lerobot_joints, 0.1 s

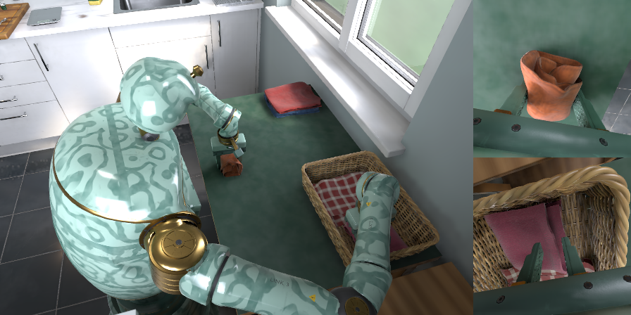R joints 96 45 -81 92 -137 107 111, 602 -254 68, 15 -2 -99, -98 14 -15, 30. L joints 72 49 -71 137 116 -126 25, 372 182 16, -1 0 -100, -98 21 1, 61. Torso joints 197. Base. Camera 120 -530 840, 25 64 -72, 92 -38 -2
{"right_j1.pos": 96.3, "right_j2.pos": 44.6, "right_j3.pos": -80.9, "right_j4.pos": 92.4, "right_j5.pos": -137.4, "right_j6.pos": 107.0, "right_j7.pos": 111.2, "right_grip.pos": 27, "left_j1.pos": 72.3, "left_j2.pos": 49.2, "left_j3.pos": -70.6, "left_j4.pos": 137.1, "left_j5.pos": 115.7, "left_j6.pos": -125.8, "left_j7.pos": 24.9, "left_grip.pos": 56, "t1.pos": 197.0, "forward.pos": 0.0, "left.pos": 0.0, "turn_left.pos": 0.0}

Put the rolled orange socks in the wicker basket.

{"right_j1.pos": 101.7, "right_j2.pos": 45.2, "right_j3.pos": -81.5, "right_j4.pos": 94.2, "right_j5.pos": -135.2, "right_j6.pos": 113.9, "right_j7.pos": 108.9, "right_grip.pos": 27, "left_j1.pos": 72.2, "left_j2.pos": 49.1, "left_j3.pos": -70.7, "left_j4.pos": 136.9, "left_j5.pos": 115.6, "left_j6.pos": -125.7, "left_j7.pos": 24.9, "left_grip.pos": 45, "t1.pos": 197.1, "forward.pos": 0.0, "left.pos": 0.1, "turn_left.pos": 0.0}
